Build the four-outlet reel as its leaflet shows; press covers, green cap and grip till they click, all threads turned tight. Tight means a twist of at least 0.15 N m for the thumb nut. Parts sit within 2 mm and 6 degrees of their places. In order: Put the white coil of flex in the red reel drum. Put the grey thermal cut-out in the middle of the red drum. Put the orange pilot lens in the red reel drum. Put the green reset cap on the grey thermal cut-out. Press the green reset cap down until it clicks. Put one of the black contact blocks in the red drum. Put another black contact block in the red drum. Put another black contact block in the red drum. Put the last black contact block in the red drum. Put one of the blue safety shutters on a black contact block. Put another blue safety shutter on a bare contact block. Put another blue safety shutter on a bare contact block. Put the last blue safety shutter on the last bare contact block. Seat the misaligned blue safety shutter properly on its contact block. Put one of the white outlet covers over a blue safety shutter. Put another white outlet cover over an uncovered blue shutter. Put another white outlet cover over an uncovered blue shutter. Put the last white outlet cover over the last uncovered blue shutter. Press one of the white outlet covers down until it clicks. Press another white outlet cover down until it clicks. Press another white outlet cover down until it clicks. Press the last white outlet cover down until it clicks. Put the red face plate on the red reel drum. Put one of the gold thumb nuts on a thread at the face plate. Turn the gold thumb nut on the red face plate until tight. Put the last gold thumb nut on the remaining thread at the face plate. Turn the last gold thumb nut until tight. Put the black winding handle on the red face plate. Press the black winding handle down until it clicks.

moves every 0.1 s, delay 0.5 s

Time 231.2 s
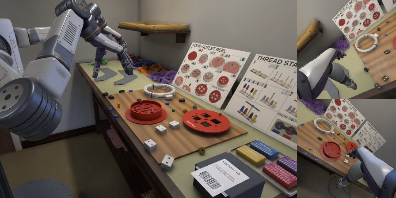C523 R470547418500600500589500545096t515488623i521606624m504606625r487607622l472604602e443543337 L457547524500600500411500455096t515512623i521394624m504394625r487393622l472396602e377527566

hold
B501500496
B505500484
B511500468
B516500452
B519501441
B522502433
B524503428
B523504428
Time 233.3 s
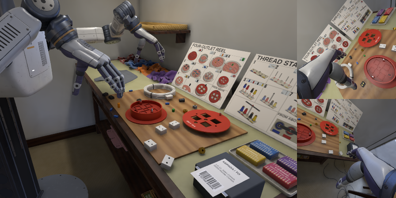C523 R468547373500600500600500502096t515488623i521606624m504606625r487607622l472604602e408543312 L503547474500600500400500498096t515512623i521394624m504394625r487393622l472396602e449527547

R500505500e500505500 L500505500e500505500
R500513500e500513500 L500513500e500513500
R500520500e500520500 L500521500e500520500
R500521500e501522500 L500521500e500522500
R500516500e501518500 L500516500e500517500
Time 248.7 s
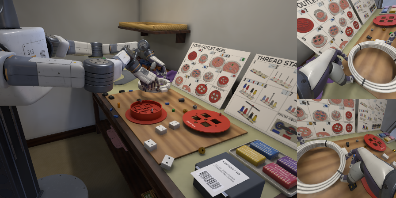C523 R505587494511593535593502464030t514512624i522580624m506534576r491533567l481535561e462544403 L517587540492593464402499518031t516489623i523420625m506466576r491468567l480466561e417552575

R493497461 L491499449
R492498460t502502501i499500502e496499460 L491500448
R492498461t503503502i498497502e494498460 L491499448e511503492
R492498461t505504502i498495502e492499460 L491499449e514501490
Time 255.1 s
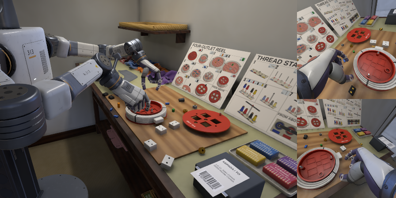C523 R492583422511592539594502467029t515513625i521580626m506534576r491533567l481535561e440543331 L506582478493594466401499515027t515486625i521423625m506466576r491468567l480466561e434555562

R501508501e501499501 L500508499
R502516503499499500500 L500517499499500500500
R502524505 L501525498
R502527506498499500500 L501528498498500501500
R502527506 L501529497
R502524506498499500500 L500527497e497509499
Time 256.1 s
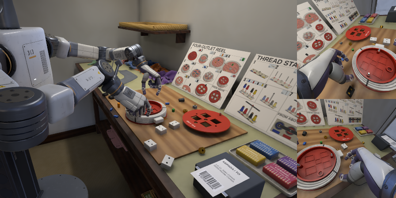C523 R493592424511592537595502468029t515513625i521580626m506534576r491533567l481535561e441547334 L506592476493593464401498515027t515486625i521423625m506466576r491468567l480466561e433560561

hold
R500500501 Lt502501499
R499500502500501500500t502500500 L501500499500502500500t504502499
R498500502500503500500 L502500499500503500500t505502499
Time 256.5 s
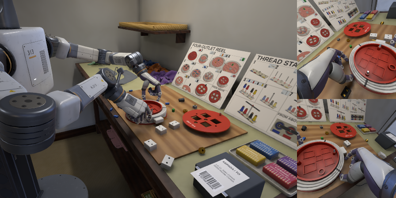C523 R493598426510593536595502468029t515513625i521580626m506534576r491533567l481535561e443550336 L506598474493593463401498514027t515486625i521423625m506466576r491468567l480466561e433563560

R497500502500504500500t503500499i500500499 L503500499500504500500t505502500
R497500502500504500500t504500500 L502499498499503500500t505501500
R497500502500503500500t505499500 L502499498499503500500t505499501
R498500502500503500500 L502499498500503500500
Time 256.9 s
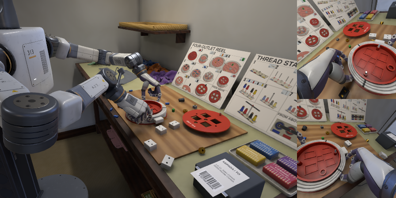C523 R494598427510593536595502468029t514513624i521580626m506534576r491533567l481535561e444550337 L505598473493593463401498514027t514486624i521423625m506466576r491468567l480466561e433563560

Rt506499501i501499501 L502499499
R499499502t506499501 L501499499500501500500
R499499501t507499501i501499502 L500500500
R499499499t506499501 L500499501
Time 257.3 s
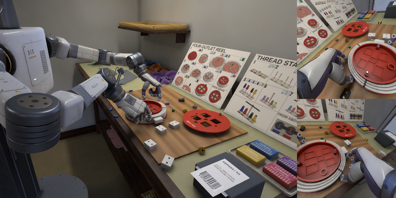C523 R493599427512593535593502464029t514514624i521581625m506534576r491533567l481535561e444551338 L506598473491593464402498519029t516488624i521423625m506466576r491468567l480466561e433562560

R499498496t505500501i499499501 L501498504t499499500
R498495493t502500500i499499499 L502494506t498499500
R498487493t499501499i499500499e497490494 L502487507t497499500
R499480495t496501499i500501499e499487496 L502480505t499500500
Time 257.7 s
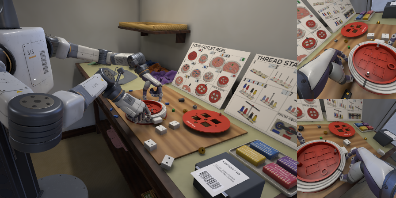C523 R492599428512593535593502462029t516513625i522580626m506534576r491533567l481535561e445551339 L507598474490593464402498521028t516487624i521423625m506466576r491468567l480466561e434562559

R499474497e500485496 L501474504
R499471497e500484497 L501471503
R499474497t499500500 L501474503
R499480498 L501480502t501500500
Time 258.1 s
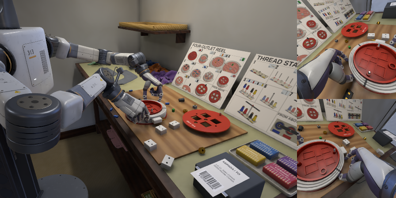C523 R491597426513593535593502462029t519513625i521579626m506534576r491533567l481535561e443549337 L508597475490593464402498521027t515487624i521423625m506466576r491468567l480466561e433561560

R500490499 L500490501
hold
L500500500
hold
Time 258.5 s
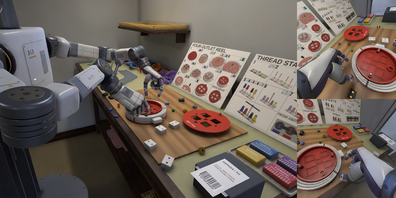C523 R491587425513593535592502462029t516513625i521580626m506534576r491533567l481535561e443543335 L508587477490593464402498521027t514486624i521423625m506466576r491468567l480466561e434557561

hold
L497497505
L493494510
L486489519
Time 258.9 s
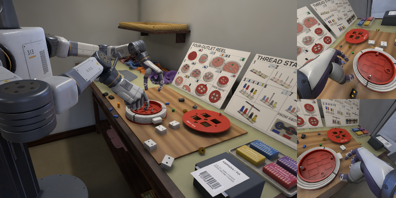C523 R491583424513593535592502462029t515513625i521580626m506534576r491533567l481535561e443542335 L508583477490593464402498521027t515486624i521423625m506466576r491468567l480466561e435556561

L479485527
L473481536
L469478541
L467476544e456480531
L467475544
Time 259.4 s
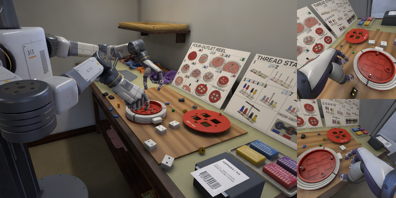C523 R491584424513593535592502462029t515513625i521580626m506534576r491533567l481535561e443542335 L507582480490593464402498521027t515486624i521423625m506466576r491468567l480466561e432555564

L467474544
L467475544
L467476544
L467476544
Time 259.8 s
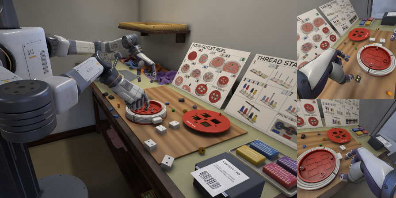C523 R491584424513593535592502462029t515513625i521580626m506534576r491533567l481535561e443542335 L496574494491593464402499521027t515486624i521423625m506466576r491468567l480466561e418549575

L467475544
L468475544
L471478539
L475482534
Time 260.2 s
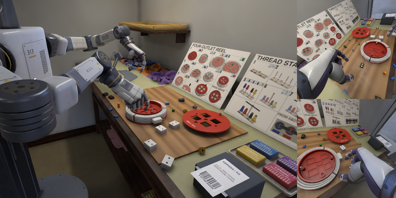C523 R491584424513593535592502462029t515513625i521580626m506534576r491533567l481535561e443542335 L483564511491593464402499521027t515486624i521423625m506466576r491468567l480466561e398541584

R500500500 L482487524
L488491516
L495495508
hold
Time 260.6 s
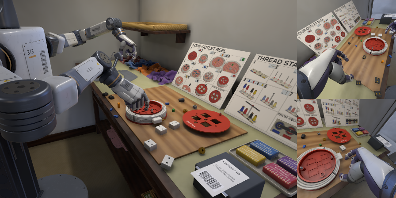C523 R491584424513593535592502462029t515513625i521580626m506534576r491533567l481535561e443542335 L471555528491593464402499521027t515486624i521423625m506466576r491468567l480466561e379533587

hold
L500501500
hold
R500497500
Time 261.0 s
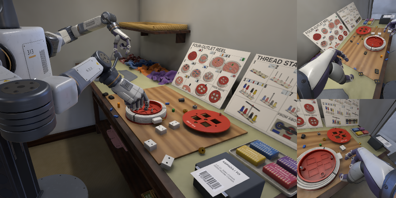C523 R491583424513593535592502462029t515513625i521580626m506534576r491533567l481535561e443542335 L464550537491593464402498521027t515486624i521423625m506466576r491468567l480466561e371530587

R500491500
R500486500
R500484500
R499488500
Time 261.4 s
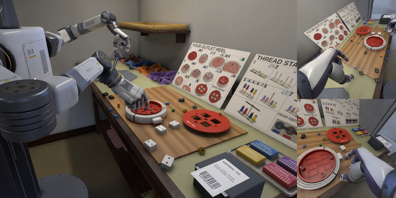C523 R491583424513593535592502462029t515513625i521580626m506534576r491533567l481535561e443542335 L464550537490593464402498521027t515486624i521423625m506466576r491468567l480466561e371530587

R500493500
hold
hold
hold
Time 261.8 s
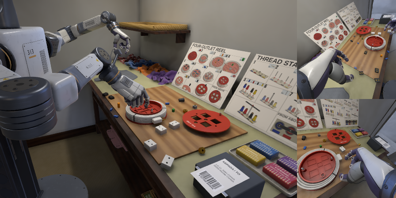C523 R491579424513593535592502462029t515513625i521580626m506534576r491533567l481535561e444540335 L464550537490593464402498521027t515486624i521423625m506466576r491468567l480466561e371530587

B500500503
B500500513
B500500528
B500500542
B500500555
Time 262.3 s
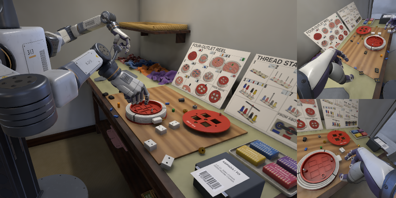C523 R491577424513593535592502462029t515513625i521580626m506534576r491533567l481535561e444540335 L464550537490593464402498521027t515486624i521423625m506466576r491468567l480466561e371530587

B500500564
B500499572
B499500575
B499500576
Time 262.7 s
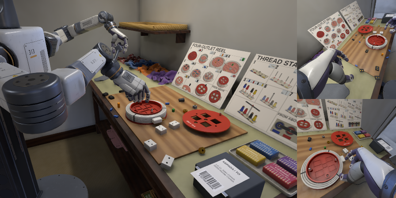C523 R492577433510593536595502469029t515513625i521580626m506534576r491533567l481535561e451540342 L457550544493593463401498514027t515486624i521423625m506466576r491468567l480466561e361530587

B500500572
B500500567
B500500558
B500500548
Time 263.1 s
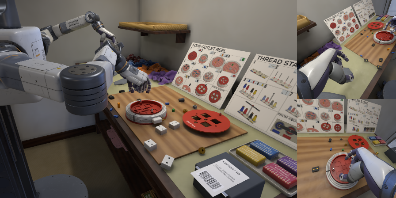C523 R492577460503593537599502488029t515513625i521580626m506534576r491533567l481535561e470540362 L435550562501593463400498494027t515486624i521423625m506466576r491468567l480466561e332530585

B500500534
B500500519
hold
hold
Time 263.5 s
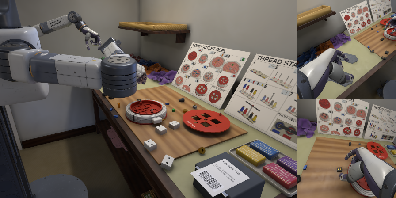C523 R486577486495593537600502508029t515513625i521580626m506534576r491533567l481535561e484539385 L411550574508593463403498475027t515486624i521423625m506466576r491468567l480466561e305530576

hold
hold
hold
Rt500499500i500501500
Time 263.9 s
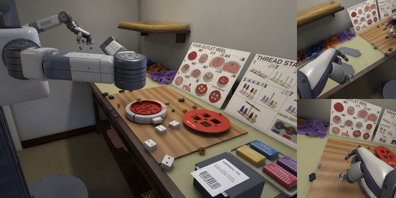C523 R483577495493593536599502515029t515513625i521580626m506534576r491533567l481535561e488539394 L402550578511593464405498468027t515486624i521423625m506466576r491468567l480466561e296530572

Rt500495501i499507501m500502500
Rt500486501i497516501m500504500r500502500l500501500
Rt500479499i495521498m501505501
Rt500480498i495518497m501507498r499504500l500502501
Rm500506498l499503498
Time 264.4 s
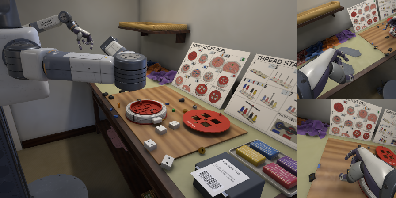C523 R483577494493593537599502515029t515513625i521580626m506534576r491533567l481535561e488540394 L402550578510593464405498468027t515486624i521423625m506466576r491468567l480466561e297530573

Rm500504499l499503499
Rr500502500
hold
R503501499500501500500t500514501i500490502r500503499
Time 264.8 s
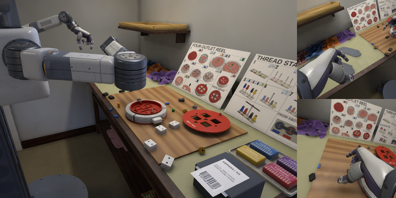C523 R483577494493593536599502515062t515494624i516602625m506540576r491535567l480536561e488540394 L402550578510593464405498468027t515486624i521423625m506466576r491468567l480466561e297530573

R509503496499504500500t500516501i500488502
R519506491497508500500t500514501i500488501
R529508487495511499500t500511500i500489500
R536509484495514500500t500513500i500489500
R541508482494517501500t500513500i500488500
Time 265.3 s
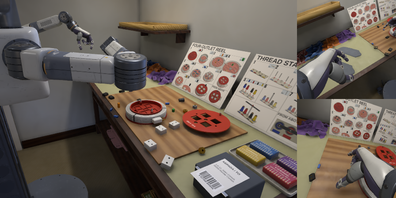C523 R483577494493593537599502514068t515491624i515604624m506544575r490539567l479539560e488540394 L402550578510593464405498468027t515486624i521423625m506466576r491468567l480466561e297530573

R542506482494518502500t500511500i500489500e500497501
R543504482493518502500t500509500i500488500e501493502
R544503481493518501500t500508500i500488500
R543503481493518501500t500505500i500496500
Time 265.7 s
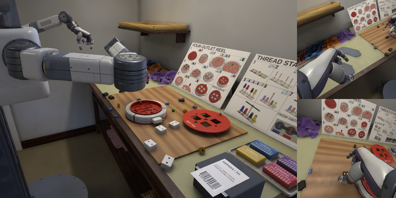C523 R494580489498595532600502501041t515509625i515587626m506544575r490540566l479539560e488540392 L402550578510593464405498468027t515486624i521423625m506466576r491468567l480466561e297530573

R544503481493519502500t500510498i501488498m500500498r500500499l500501499
R544503481493519502500t500502500i500496500m500500499r499500500l500501500
R544503481493519502500t500511497i501487497r500500499l500500499
R544503482494518501500t503526490i504474489m500500497r500500497l500500498
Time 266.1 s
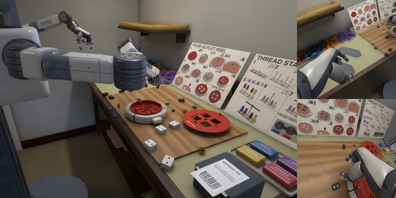C523 R510582482502597524597504477022t515522625i515573626m506544575r490540566l479539560e488539393 L402550578510593464405498468027t515486624i521423625m506466576r491468567l480466561e297531573

R544504482494518501500t500499501i500503501m500500501r500500501l500499500e502495519
R543506482494518502500i498511503r500500501l500500501
R542509482494517502500t499487504
R539515483494516503500
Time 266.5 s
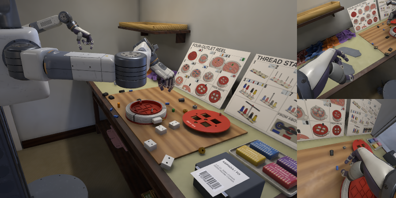C523 R528584474504599514588503453011t515528624i516564625m506543573r490540566l479539559e489538397 L402550578510593464405498468027t515486624i521423625m506466576r491468567l480466561e297531573

R533517486495514503500
R525515489497511502500
R517510493498507501500
R508505496
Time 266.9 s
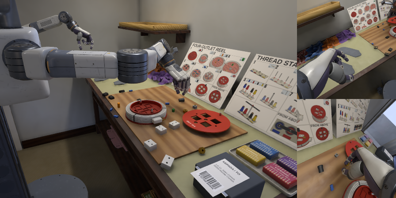C523 R544586466503600505574501433010t515529624i515565625m507544574r490540566l478539559e489538405 L402550578510593464405498468027t515486624i521423625m506466576r491468567l480466561e297531573

hold
hold
hold
hold
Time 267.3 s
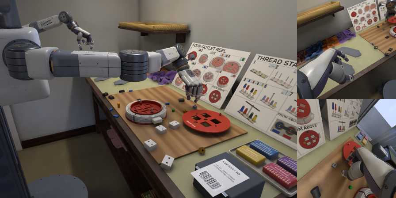C523 R555591461500600500563500422013t515527624i515566625m507544574r490540566l478539560e489540414 L402550578510593464405498468027t515486624i521423625m506466576r491468567l480466561e297531573

R503503505500502500500
R506506509500503500500
R507510514500503500500
R507512513500503499500
R505513510
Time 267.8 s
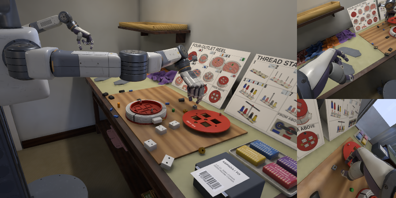C523 R555592461500600500563500422013t515527624i515566625m507544574r490540566l478539560e489540415 L402550578510593464405498468027t515486624i521423625m506466576r491468567l480466561e297531573

R503513505
R501513502500501500500
R501512500
R500507501
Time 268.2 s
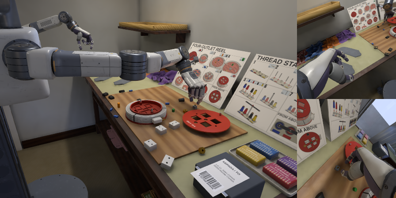C523 R557594465500600500560500420013t515527624i515566625m507544574r490540566l478539560e487542423 L402550578510593464405498468027t515486624i521423625m506466576r491468567l480466561e297531573

R500503500
hold
hold
hold
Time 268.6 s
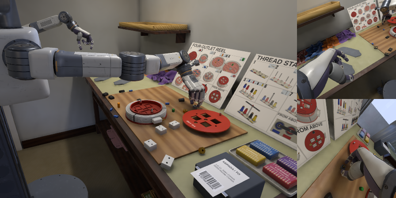C523 R559600467500600500558500419013t515527624i515566625m507544574r490540566l478539560e486544427 L402550577510593464405498468027t515486624i521423625m506466576r491468567l480466561e297531573

Rt500505500i501496500
hold
Rt499505500i500496500
Rt500505500i500496500
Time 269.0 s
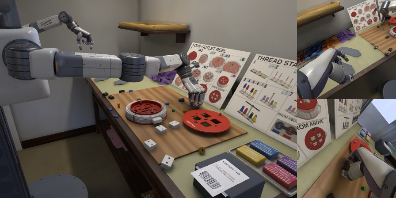C523 R559601467500600500558500419013t515527624i515566625m507544574r490540566l478539560e486545427 L402550578510593464405498468027t515486624i521423625m506466576r491468567l480466561e297531573

Rt500504500
Rt500499500i500498500
Rt500504499i500497499m500500499
Rt501508497i501493497m500500497r500500497l501500497
R500499500t501509497
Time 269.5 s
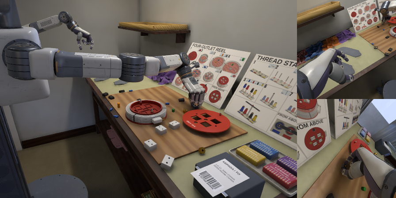C523 R559601467500600500558500419006t515532624i516562625m507544574r490540566l478539560e486545427 L402550578510593464405498468027t515486624i521423625m506466576r491468567l480466561e297531573

R500492500t501509497i501492498m500500497r500500497
R500483500m500500497r500500497l501500497
R499470500m500500497r500500497
R496462499m500500497e503479491
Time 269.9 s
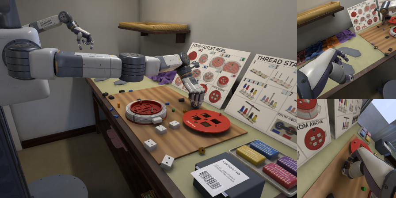C523 R559601467500600500558500419004t515533624i516561625m507544573r490540566l479539559e486545427 L402550578510593464405498468027t515486624i521423625m506466576r491468567l480466561e297531573

R481465495500501500500m500500497r500500497l500500498e506481476
R465474490500502500500e507488462
R452487486500503500500m500500497r500501497l500500498e506495455
R447495484501504500500e503492458 Le500500500
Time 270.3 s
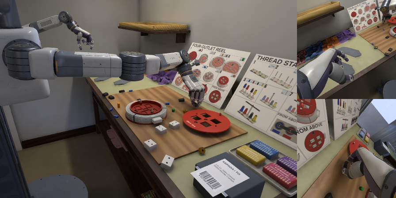C523 R559595467500600500558500419003t515534624i515561625m507544570r490540561l479539555e487542426 L402550578510593464405498468027t515486624i521423625m506466576r491468567l480466561e297531573

R445500484500505501500m500500497l500501499e501485463 Le500501500
R444500485500505501500e499477469
R444501485500504501500t500507498m500501498r499501499l500501499e498475475
R444501484500504501500e496472477
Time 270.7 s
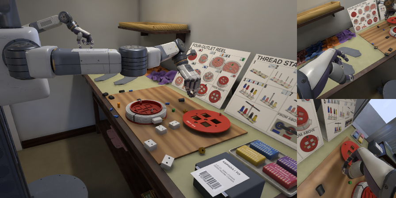C523 R547584464501600500556499417003t515534624i515561625m507544566r490540559l479539553e489536414 L402550578510593464405498468027t515486624i521423625m506466576r491468567l480466561e297530573

R445501484500505502500e495471483
R446502484500505502500r500502499l500501499e494471488
R452508487500504501500e495475493
R461515489500503501500e496481499
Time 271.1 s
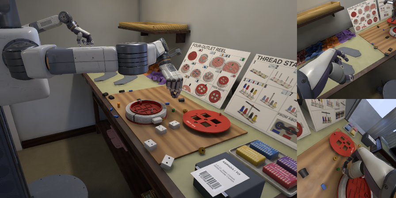C523 R526584458502600500552499414003t515534624i515561625m507544564r490541557l479540552e489529401 L402550578510593464405498468027t515486624i521423625m506466576r491468567l480466561e297530573

R477521494e498488505
R491521497e499495507
R499514500e501502504
Re501503501
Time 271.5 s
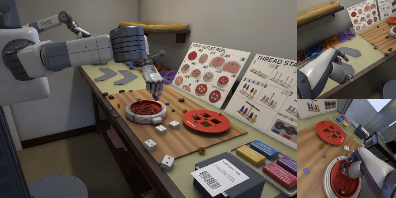C523 R506585452501600500547500412004t515534624i515561625m507545563r490543556l478541551e487519395 L402550578510593464405498468027t515486624i521423625m506466576r491468567l480466561e297530573

hold
hold
hold
hold
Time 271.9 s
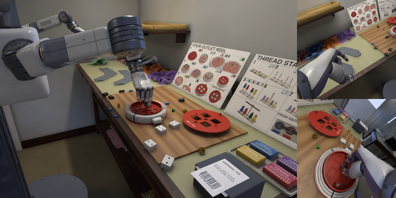C523 R500592451501600500545500411004t515534624i515561625m507545563r490543556l478541551e486516396 L402550578510593464405498468027t515486624i521423625m506466576r491468567l480466561e297530573

R500501501495502501500
R500502502491503503500
R500503503489504504500
R500503503490503503500e500497525
R500503502493502502500e498491521
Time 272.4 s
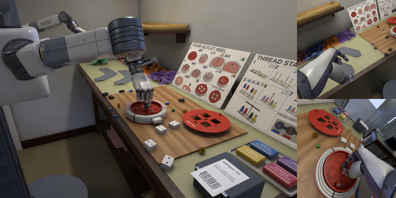C523 R500592451500600501545500411004t515534624i515561625m507545563r490543556l478541551e486516396 L402550578510593464405498468027t515486624i521423625m506466576r491468567l480466561e297530573

R500502501
R500501500
R500501500
R501501501
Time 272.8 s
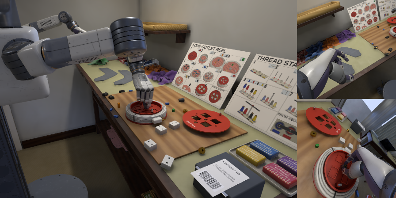C523 R500593451496599490542492410004t515534624i515561625m507545563r490543556l478541551e487517404 L402550578510593464405498468027t515486624i521423625m506466576r491468567l480466561e297530573

R501501503
hold
R500501501
R500501499504500498500
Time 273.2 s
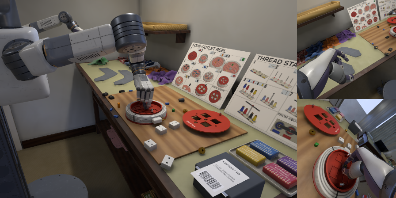C523 R499594451495599485541489410004t515534624i515561625m507545563r490543556l478541551e487515407 L402550578510593464405498468027t515486624i521423625m506466576r491468567l480466561e297530573

R499502497508500497500
R499502496511500497500
R498501496510500497500
R499500498507500498500
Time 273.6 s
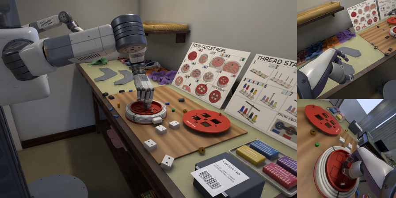C523 R500594452495599485541489409004t514534624i515561625m507545563r490543556l478541551e487515408 L402550578510593464405498468027t515486624i521423625m506466576r491468567l480466561e297530573

Re499497496
hold
hold
hold
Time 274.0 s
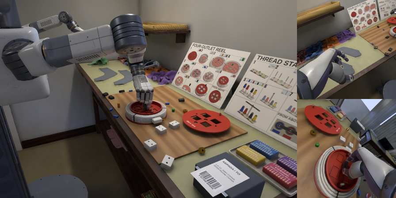C523 R499595451498600496541497409004t514534624i515561625m507545563r490543556l478541551e487515401 L402550578510593464405498468027t515486624i521423625m506466576r491468567l480466561e297530573

hold
Rt501503500i501495499
Rt500501500i500500501
Rt500498500i500502500
